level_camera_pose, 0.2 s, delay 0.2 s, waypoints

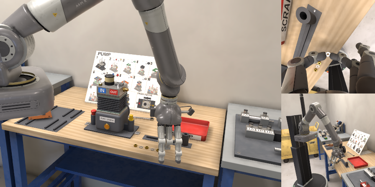R 115 540 968, -1 100 0, 12 0 -99, 8, tips 0 -17 158, 30 95 176, 0 14 160, -30 94 176. Base. Camera 1354, 1 33 95, 100 -4 0
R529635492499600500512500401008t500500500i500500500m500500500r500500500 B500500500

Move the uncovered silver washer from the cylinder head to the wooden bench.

R529642492500600500512500401000t500504498i500501500m500494497
